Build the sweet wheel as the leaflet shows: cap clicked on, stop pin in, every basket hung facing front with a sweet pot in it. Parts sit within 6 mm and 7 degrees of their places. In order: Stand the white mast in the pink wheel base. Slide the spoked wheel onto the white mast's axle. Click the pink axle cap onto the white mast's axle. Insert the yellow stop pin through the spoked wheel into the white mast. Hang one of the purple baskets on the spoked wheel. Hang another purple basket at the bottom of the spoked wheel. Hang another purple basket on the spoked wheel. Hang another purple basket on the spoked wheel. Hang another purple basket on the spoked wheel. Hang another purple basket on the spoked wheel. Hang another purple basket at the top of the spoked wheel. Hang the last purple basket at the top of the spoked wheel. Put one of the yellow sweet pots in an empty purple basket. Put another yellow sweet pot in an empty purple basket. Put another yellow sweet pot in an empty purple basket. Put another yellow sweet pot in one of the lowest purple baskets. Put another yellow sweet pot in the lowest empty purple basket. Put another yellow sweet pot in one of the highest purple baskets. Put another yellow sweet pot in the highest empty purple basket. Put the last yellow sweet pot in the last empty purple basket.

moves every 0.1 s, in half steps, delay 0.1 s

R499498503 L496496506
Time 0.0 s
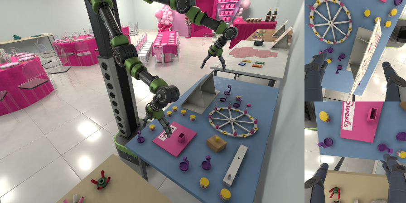C533 R493631387500600500588500453126t500425646i512574647m488574647e459549445 L598598498500600500412500547126t500575645i512426647m488426647e551500534

B502503498
B509510494
L496498506 B518519488
B527529483
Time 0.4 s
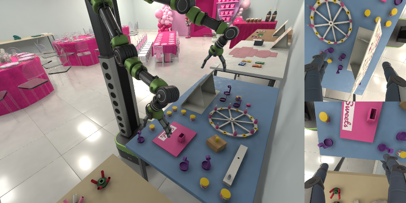C533 R494631387500600500588500452126t500425646i512574647m488574647e460549445 L599598497500600501412500548126t500575645i512426647m488426647e553501534

B534537478
B540543475
B543547472
B545548471
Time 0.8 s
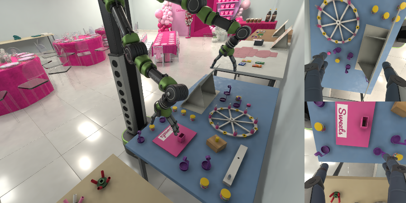C533 R505631391500600500584500446126t500425646i512574647m488574647e473548450 L618599494500600500416500554126t500575645i512426647m488426647e570502534

B545547471
B542544472
B537540475
B531534480
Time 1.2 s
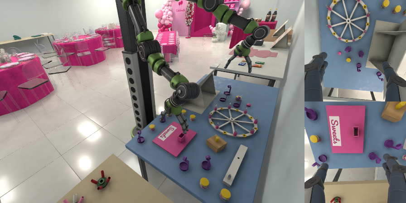C533 R517631394500600500580500440126t500425646i512574647m488574647e490549456 L638599487500600500420499561126t500575645i512426647m488426647e594501530

R495496503 B524526485
B515516490
hold
hold
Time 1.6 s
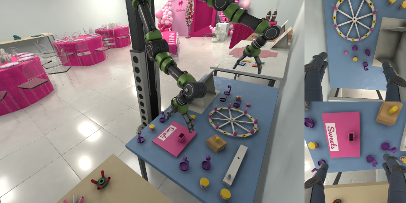C533 R524630395499600500577500436126t500425646i512574647m488574647e500549458 L649599483499600500423499564126t500575645i512426647m488426647e608501527

hold
hold
hold
hold
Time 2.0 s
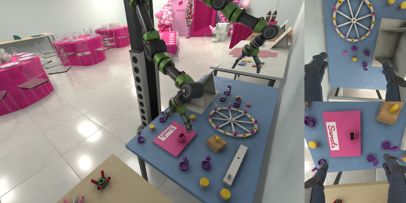C533 R521631394500600500577500436126t500425646i512574647m488574647e500549458 L646598482500600500423500564126t500575645i512426647m488426647e608501527

hold
hold
hold
hold
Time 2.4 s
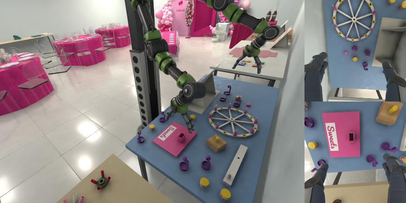C533 R523631395500600500577500437126t500425646i512574647m488574647e500549458 L648599483500600500423499564126t500575645i512426647m488426647e608502528

hold
hold
hold
hold
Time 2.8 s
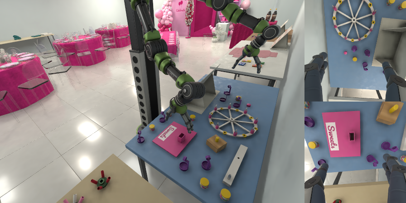C533 R522631394500600500577500436126t500425646i512574647m488574647e500549458 L647598483500600500423500564126t500575645i512426647m488426647e608501527

R499502503 L497502507e499514503
R498516504e504516495 L495516506e498528501
R498536504e504532495 L495534506e498550504
R498552504e504544492 L495550506e493576507
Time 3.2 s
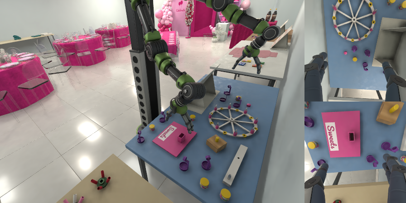C533 R522632395500600500577500436126t500425646i512574647m488574647e500549458 L647600483500600500423500564126t500575645i512426647m488426647e608502527

R499560503e506548491 L496558505e492592510
R501556502e505552494 L497556507e496572505
R499540503e502548496 L497542507e503542498
R499522503
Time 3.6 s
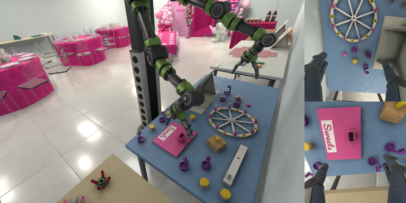C533 R522641394500600500577500436126t500425646i512574647m488574647e500557458 L647609483500600501423499564126t500575645i512426647m488426647e607513528

hold
hold
hold
hold
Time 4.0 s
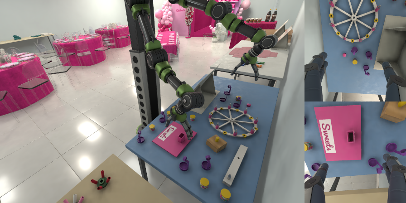C533 R522643394500600500577500436126t500425646i512574647m488574647e500561458 L647611483500600500423500564126t500575645i512426647m488426647e608514527

hold
hold
L501502509501494497500
L511508516501486494500
L524518527502472492500
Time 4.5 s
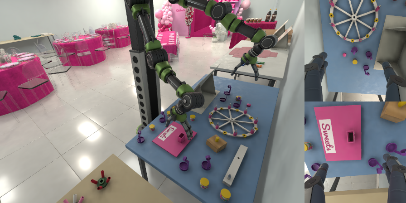C533 R522643394500600500577500436126t500425646i512574647m488574647e500561458 L647611483500600501422500563126t500575645i512426647m488426647e608514528

L537528540504458488500e503560539
L546536553506444484500e499578552
L552542568506432481500e500596563
L551544584508420480500e495604574
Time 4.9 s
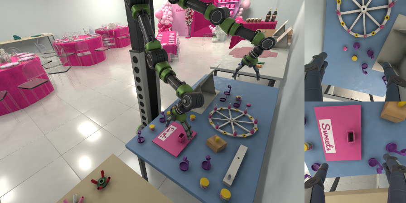C533 R522643394500600500577500436126t500425646i512574647m488574647e500562458 L654616488506600504410504544126t500575645i512426647m488426647e609522532

L544546598509412482500e488606584
L535542610510404483500e481606589
L520538617511402488500
L506532620510402490500
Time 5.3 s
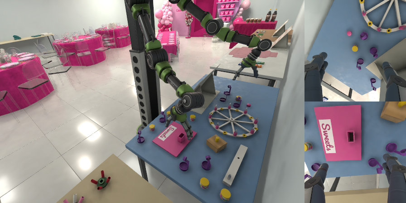C533 R522643395500600500577500436126t500425646i512574647m488574647e500561458 L661623502512598514401512500126t500575645i512426647m488426647e607539544

L489526617511404495500
L474518610509410499500
L465512600508418502500
L460506586506428505500
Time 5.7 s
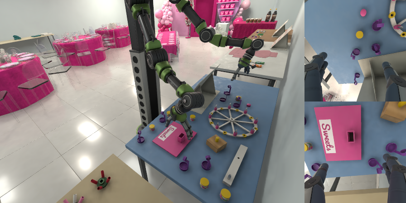C533 R522643395500600500577500436126t500425646i512574647m488574647e500561458 L660627520505597523413516453126t500575645i512426647m488426647e600554558

L461502571506440505500
L466500553503454505500
L476498536502470503500
L485498520
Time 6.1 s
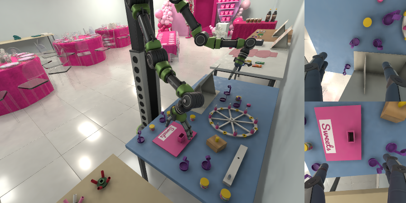C533 R522643395500600500577500436126t500425646i512574647m488574647e500561458 L654628530495596526432516429126t500575645i512426647m488426647e593562568

hold
hold
hold
hold
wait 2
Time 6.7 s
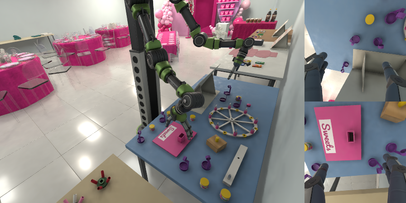C533 R522643395500600500577500436126t500425646i512574647m488574647e500561458 L653628532493596526435516426126t500575645i512426647m488426647e591564570

L498498504
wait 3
L496500512500492500500t500497500i500504500m500504500
L495502525500482500500t500488500i500512500m500512500
L494506548501464497500t500488500i500512500m500512500
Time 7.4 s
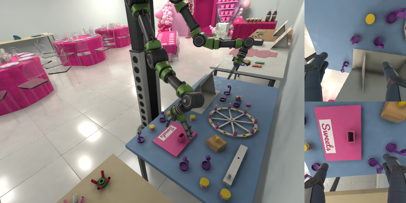C533 R522643395500600500577500436126t500425646i512574647m488574647e500561458 L653628533493596526436516425126t500573646i512429647m488429647e591564570

L493508568499448496500t500489500i500511500m500511500
L493510585500436493500t500489500i500511500m500511500
L491512592498428494500t500489500i500511500m500511500
L489512593497426495500t500489500i500511500m500511500
